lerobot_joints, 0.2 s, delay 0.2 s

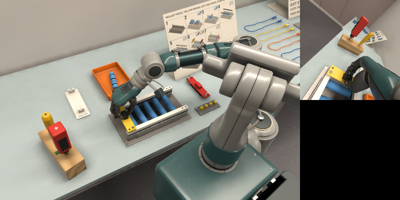R joints 89 52 -95 117 95 -47 -16, 451 -32 91, 2 2 -100, 22 97 3, 13, tips 16 30 124, 24 58 126, 6 59 125, -10 43 56, -22 42 51. Torso joints 681. Base. Camera -61 294 865, 50 -43 -75, -61 -79 6
{"j1.pos": 89.0, "j2.pos": 51.8, "j3.pos": -95.4, "j4.pos": 117.1, "j5.pos": 95.3, "j6.pos": -47.2, "j7.pos": -15.6, "grip.pos": 14, "thumb_x.pos": 15.5, "thumb_y.pos": 30.3, "thumb_z.pos": 124.3, "index_x.pos": 24.0, "index_y.pos": 57.8, "index_z.pos": 125.9, "middle_x.pos": 6.3, "middle_y.pos": 59.3, "middle_z.pos": 125.1, "ring_x.pos": -10.5, "ring_y.pos": 42.9, "ring_z.pos": 56.2, "little_x.pos": -22.0, "little_y.pos": 41.7, "little_z.pos": 51.2, "t1.pos": 680.6, "forward.pos": 0.0, "left.pos": 0.0, "turn_left.pos": 0.0}

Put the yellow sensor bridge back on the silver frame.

{"j1.pos": 88.3, "j2.pos": 51.2, "j3.pos": -94.9, "j4.pos": 116.6, "j5.pos": 95.0, "j6.pos": -47.4, "j7.pos": -15.6, "grip.pos": 0, "thumb_x.pos": 17.9, "thumb_y.pos": 45.2, "thumb_z.pos": 120.2, "index_x.pos": 22.1, "index_y.pos": 48.6, "index_z.pos": 122.7, "middle_x.pos": 5.9, "middle_y.pos": 53.4, "middle_z.pos": 122.6, "ring_x.pos": -10.7, "ring_y.pos": 43.2, "ring_z.pos": 56.1, "little_x.pos": -21.5, "little_y.pos": 41.3, "little_z.pos": 51.5, "t1.pos": 683.0, "forward.pos": 0.0, "left.pos": 0.0, "turn_left.pos": 0.0}
